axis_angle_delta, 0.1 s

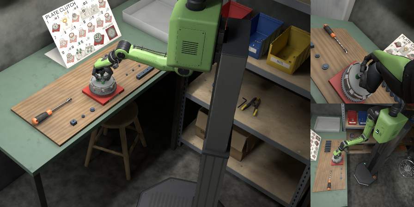R 473 -203 965, 0 0 -100, 99 -14 0, 0, tips 14 36 107, 23 54 109, 7 45 69, -10 41 62. Base. Camera -66 1304 2317, 13 -71 -69, -98 -21 4

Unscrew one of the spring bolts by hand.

position: 0.0 0.0 -0.1; rotation: -0.61 0.79 0.00 0.1; thumb: -0.4 0.1 -0.1; index: 0.3 -0.2 -0.1; middle: 0.0 0.0 -0.1; ring: 0.0 0.0 0.0
